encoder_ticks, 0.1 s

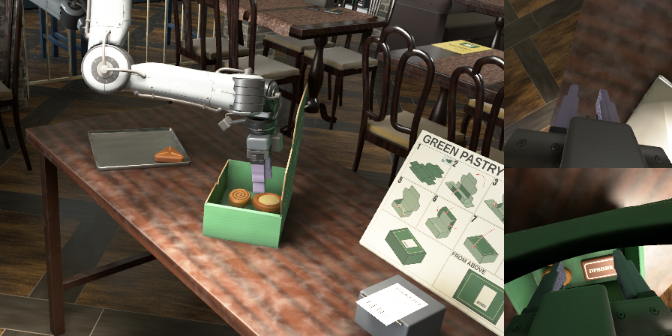R joints -17 7 44 98 -63 -74 79, 255 -499 902, 7 -11 -99, -83 -55 0, 70. L joints 4 51 -54 107 -10 -52 76, 373 251 899, 45 0 -89, 0 -100 0, 28. Torso joints 643. Base. Camera -719 -1366 1545, 66 62 -43, 71 -70 9
1858,2123,2549,3159,1327,1204,2947,70,2090,2632,1431,3265,1936,1458,2914,28,643,0,0,2048

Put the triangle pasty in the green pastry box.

1831,2087,2487,3214,1396,1176,2984,70,2090,2632,1431,3265,1936,1458,2914,28,643,0,0,2048
